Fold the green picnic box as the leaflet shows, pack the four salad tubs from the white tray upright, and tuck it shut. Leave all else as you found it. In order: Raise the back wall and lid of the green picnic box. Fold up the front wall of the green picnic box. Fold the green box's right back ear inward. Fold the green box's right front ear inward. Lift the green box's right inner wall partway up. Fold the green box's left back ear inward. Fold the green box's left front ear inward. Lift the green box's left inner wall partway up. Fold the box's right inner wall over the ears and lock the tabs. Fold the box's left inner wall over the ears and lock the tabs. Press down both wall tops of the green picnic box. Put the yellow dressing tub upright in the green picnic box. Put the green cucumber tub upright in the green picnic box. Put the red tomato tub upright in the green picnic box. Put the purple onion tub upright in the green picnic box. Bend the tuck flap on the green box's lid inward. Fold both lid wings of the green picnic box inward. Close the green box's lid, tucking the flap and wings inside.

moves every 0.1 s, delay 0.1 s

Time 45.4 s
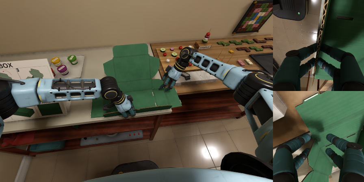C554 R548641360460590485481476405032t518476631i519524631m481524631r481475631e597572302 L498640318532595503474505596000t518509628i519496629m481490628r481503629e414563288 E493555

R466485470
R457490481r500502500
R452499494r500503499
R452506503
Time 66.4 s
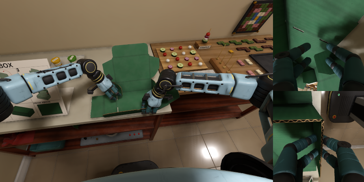C554 R519639321470595491516496401000t518491629i519504629m481507630r481494630e604569298 L478638344543590498454524585032t519524631i519476631m481475631r481524631e410564285 E493555

L516509511
hold
L501501502r500501500
L496496497500500500500
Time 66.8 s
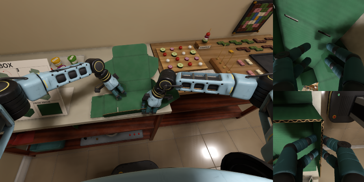C554 R519639321470595491516496401000t518491629i519504629m481507630r481494630e604569298 L483641347543590497454525585032t519524631i519476631m481475631r481522631e418567289 E493555

L490491492r500502500
L479486485e474487489
L466485479r500502500
L452490471r500502500
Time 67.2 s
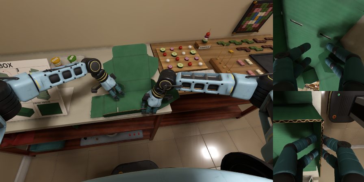C554 R519639321470595491516496401000t518491629i519504629m481507630r481494630e604569298 L479637344543590498453524585032t519524631i519476631m481475631r481523631e414565287 E493555

L441496466500500500500
L440504460502500500500e451494454
L445510457506500501500e455494450
L457516453511501502500e459495445
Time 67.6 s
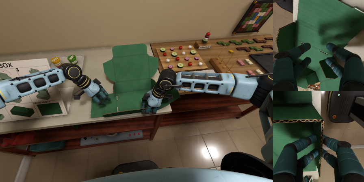C554 R519639321470595491516496401000t518491629i519504629m481507630r481494630e604569298 L461636333543590500453522585032t519524631i519476631m481475631r481525631e398562275 E493555

L468520451514501503500r500499500e465496444
L483518451513501502500
L495513455509500501500
L509508466
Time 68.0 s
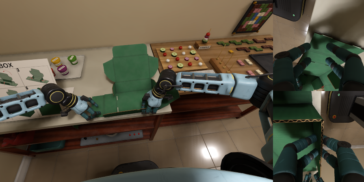C554 R519640321470595491516496401000t518491629i519504629m481507630r481494630e604569299 L450642317540590514453507588032t519524631i519476631m481475631r481524631e386561257 E493555

L518505479
L524502497
L524501512
L521498528
